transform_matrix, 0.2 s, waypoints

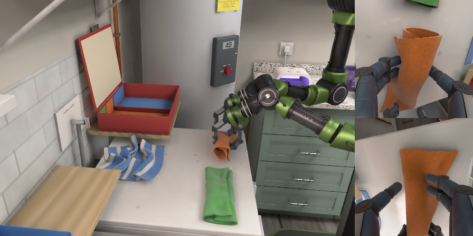R 510 -60 59, 34 0 -94, -94 0 -34, 42, tips 0 -30 146, 12 29 146, -12 29 147. L 514 62 59, 35 1 -94, 94 0 35, 41, tips 0 28 146, 12 -29 146, -12 -30 146. Base. Camera 557 1081 628, 11 -90 -42, -99 -13 1
right matrix: 0.000 -0.940 0.341 0.510 -1.000 0.001 0.000 -0.060 0.000 -0.341 -0.940 0.059; gripper: 0.042; thumb: 0.000 -0.030 0.146; index: 0.012 0.029 0.146; middle: -0.012 0.029 0.147
left matrix: 0.003 0.938 0.347 0.514 1.000 -0.005 0.005 0.062 0.007 0.347 -0.938 0.059; gripper: 0.041; thumb: 0.000 0.028 0.146; index: 0.012 -0.029 0.146; middle: -0.012 -0.030 0.146
base: 0.000 0.000 0.000

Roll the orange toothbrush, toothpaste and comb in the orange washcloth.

right matrix: 0.000 -0.938 0.347 0.511 -1.000 0.001 0.002 -0.060 -0.002 -0.347 -0.938 0.059
left matrix: 0.002 0.938 0.347 0.514 1.000 -0.004 0.006 0.062 0.007 0.347 -0.938 0.059; gripper: 0.040; middle: -0.012 -0.028 0.146
